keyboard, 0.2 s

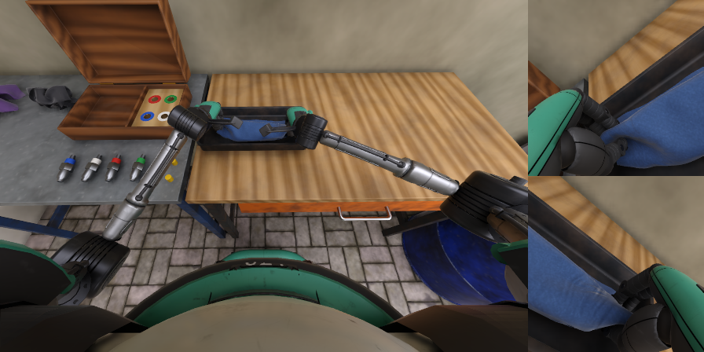R 90 458 428, 0 96 26, -1 -26 96, 0, tips 19 40 123, 24 56 125, 7 52 125, -10 42 57, -22 41 52. L -150 446 437, 1 97 25, 0 25 -97, 0, tips 18 -47 121, 20 -61 127, 4 -52 124, -13 -52 122, -28 -53 110. Base. Head 0 54. Camera 1284, 0 88 48, 100 0 0

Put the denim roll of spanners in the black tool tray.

R> z30 thumb -2 -27 6 index 1 18 2 middle 1 20 3 ring 0 0 4 little 1 -2 3 L> z29 thumb -1 27 5 index 2 -21 3 middle 0 -12 1 ring 1 -10 -1 little 1 -14 -1
